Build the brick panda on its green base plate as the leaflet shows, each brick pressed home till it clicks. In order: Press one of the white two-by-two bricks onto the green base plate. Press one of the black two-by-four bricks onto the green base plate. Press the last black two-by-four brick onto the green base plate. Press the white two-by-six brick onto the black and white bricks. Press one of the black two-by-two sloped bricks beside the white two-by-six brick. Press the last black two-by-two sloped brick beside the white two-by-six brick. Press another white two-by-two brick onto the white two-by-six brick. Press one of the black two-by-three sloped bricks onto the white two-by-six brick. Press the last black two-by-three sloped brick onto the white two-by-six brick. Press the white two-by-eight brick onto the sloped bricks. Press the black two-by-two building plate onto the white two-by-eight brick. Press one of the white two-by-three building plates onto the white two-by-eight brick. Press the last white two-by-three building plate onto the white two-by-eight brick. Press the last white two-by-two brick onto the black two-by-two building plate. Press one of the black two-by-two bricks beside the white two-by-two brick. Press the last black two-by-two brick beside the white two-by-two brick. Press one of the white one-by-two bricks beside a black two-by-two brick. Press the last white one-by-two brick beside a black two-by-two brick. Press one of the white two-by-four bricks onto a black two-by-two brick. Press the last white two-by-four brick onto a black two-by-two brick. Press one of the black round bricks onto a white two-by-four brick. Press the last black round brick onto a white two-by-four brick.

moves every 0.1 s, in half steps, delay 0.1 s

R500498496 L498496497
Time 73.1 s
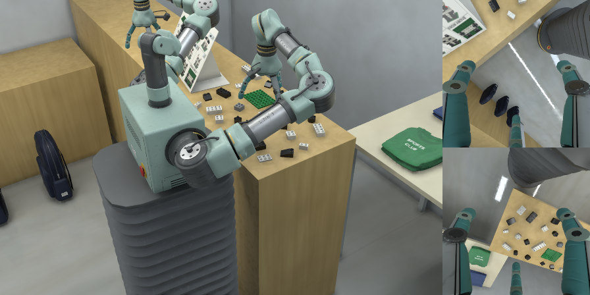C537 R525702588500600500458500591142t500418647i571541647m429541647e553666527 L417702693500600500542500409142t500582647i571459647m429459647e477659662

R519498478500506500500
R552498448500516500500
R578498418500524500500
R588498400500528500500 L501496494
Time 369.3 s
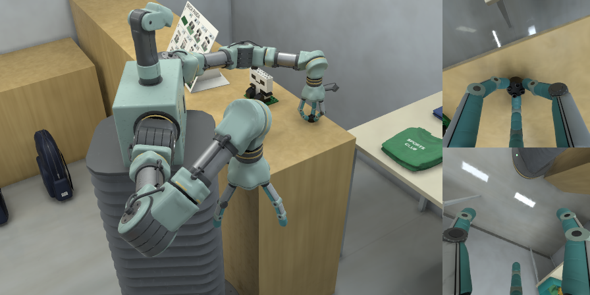C537 R505691447500600500588500548142t500418647i571541647m429541647e455668413 L576771658500600500566500425025t500520645i518489645m482490645e507708673

L480440510500482500500
L456418522500464500500
L430420533500448500500
L410428543500436500500
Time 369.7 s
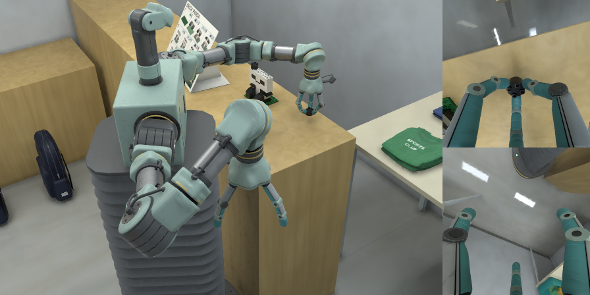C537 R505691447500600500588500548142t500418647i571541647m429541647e455668413 L572762660500600500575500433025t500520645i518489645m482490645e504704676

L402434549500428500500
L399440551498426501500e418484557
L401442554498424501500
L403442558498424501500
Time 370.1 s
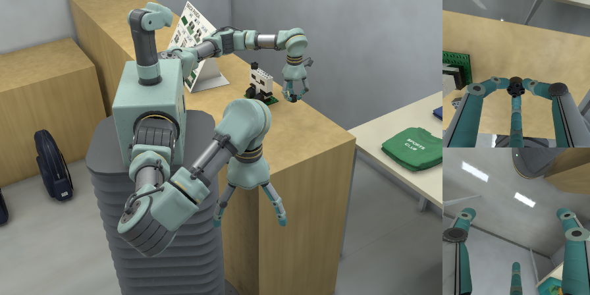C537 R505691447500600500588500548142t500418647i571541647m429541647e455668413 L556751668501600500595499470025t500520645i518489645m482490645e491699688

L410440563498424501500
L417440573498424501500
L428442582498426501500
L446450586501432502500
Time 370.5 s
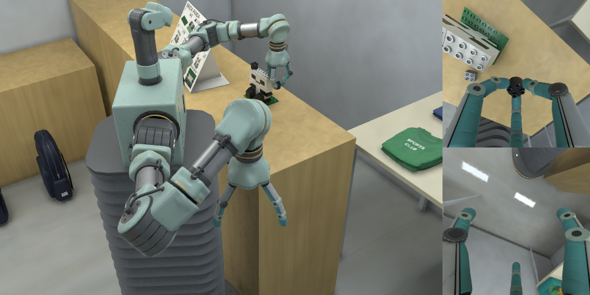C537 R505691447500600500588500548142t500418647i571541647m429541647e455668413 L541741680501600500599499514025t500520645i518489645m482490645e475695696

L464462583501442502500m527514482
L480480568501456502500
L488498551500468500500
L491504529500480500500
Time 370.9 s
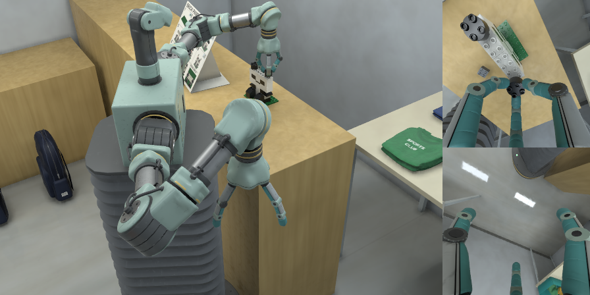C537 R505691447500600500588500548142t500418647i571541647m429541647e455668413 L535736693500600500589500546025t500520645i518489645m482490645e467691699

hold
hold
L497498500
L499498498
L499500498500502500500
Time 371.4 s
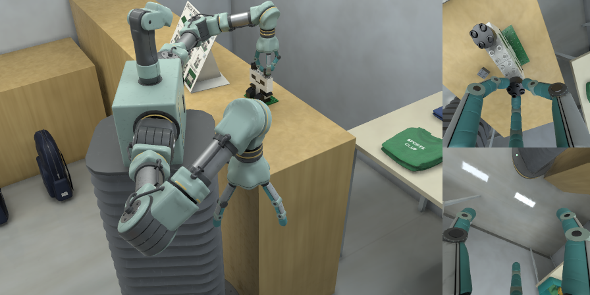C537 R505691447500600500588500548142t500418647i571541647m429541647e455668413 L534736696500600500586500552025t500520645i518489645m482490645e465691699

L500502497501504502500
L500506497500506503500
L500508497
L499508498
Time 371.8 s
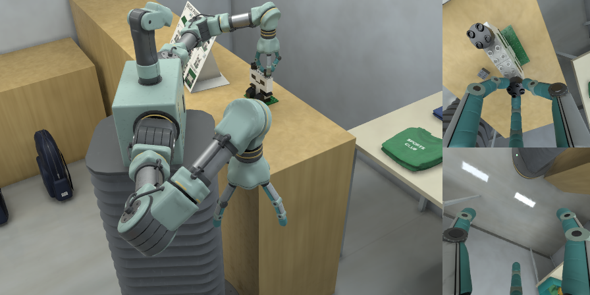C537 R505691447500600500588500548142t500418647i571541647m429541647e455668413 L535737696499600500587501550025t500520645i518489645m482490645e466692699

L497506500
L497504500
L497502500
hold
hold
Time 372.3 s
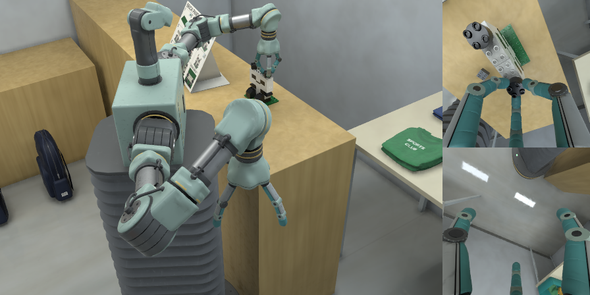C537 R505691447500600500588500548142t500418647i571541647m429541647e455668413 L535739695499600500587501549025t500520645i518489645m482490645e466692699

L497508500501500502500
L497514500
L497520500
L496522501
L497518502
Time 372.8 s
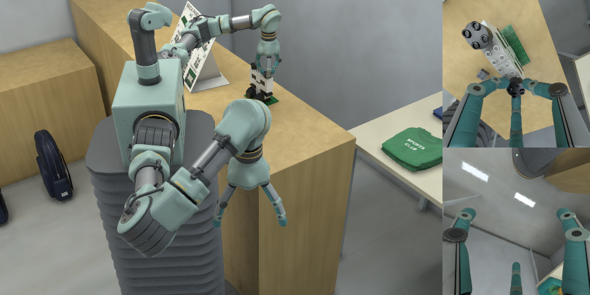C537 R505691447500600500588500548142t500418647i571541647m429541647e455668413 L535740695499600501587501549025t500520645i518489645m482490645e466692699

Li473515483m526514484
L498508501
L497502500
L497500500
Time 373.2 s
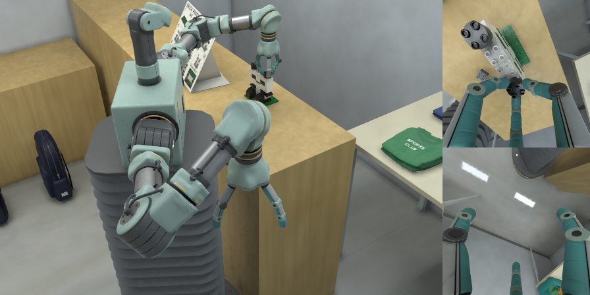C537 R505691446500600501588500548142t500418647i571541647m429541647e455668413 L535740695499600501587500549025t500520645i518489645m482490645e466693699

hold
Lm526515483
hold
hold
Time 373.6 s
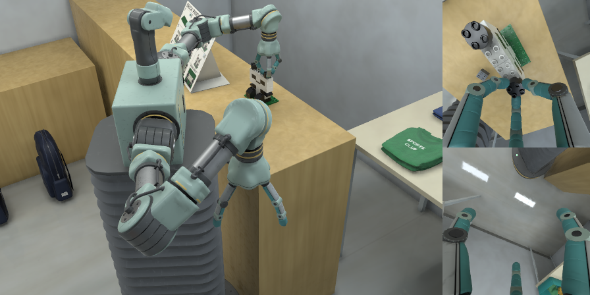C537 R505691447500600500588500548142t500418647i571541647m429541647e455668413 L535739695498600501587501549025t500520645i518489645m482490645e467692699

L497498500
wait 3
Lt500482491i477514486m523513486
Lt500492497i490506496m510506496
Lt500501500i500499500m499500500
Lt500502500i501499500m499499500
Lt500503500i502499500m498499500
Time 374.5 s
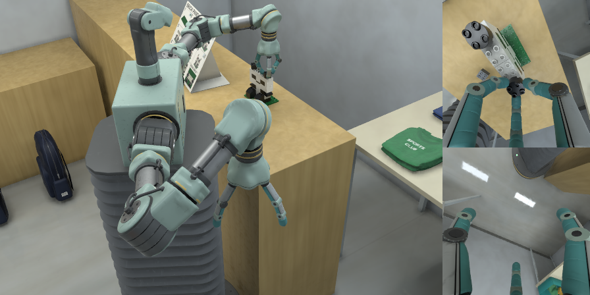C537 R505691447500600500588500548142t500418647i571541647m429541647e455668413 L535739695498600501587501549028t500522646i520488646m481489646e467692699

Lt500503500i503498500m497498500
Lt500503500
Li502499500
Lt500503500i502499500m498499500
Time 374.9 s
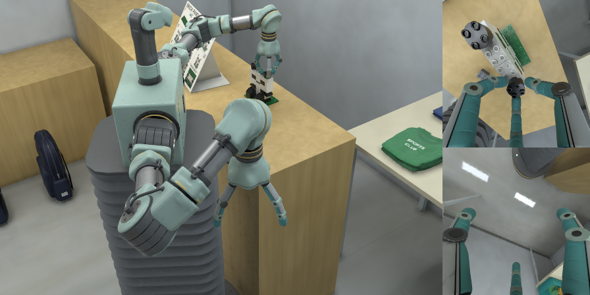C537 R505691447500600500588500548142t500418647i571541647m429541647e455668413 L535740695498600500587502549036t500525646i523487646m478487646e467692699

Li502499500m498499500
Lt500502501m498499501
Lt500502501m498499501
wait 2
L494470499t500507500i506497500m494496500
L483444497t500514500i513493500m488493500
L453430492
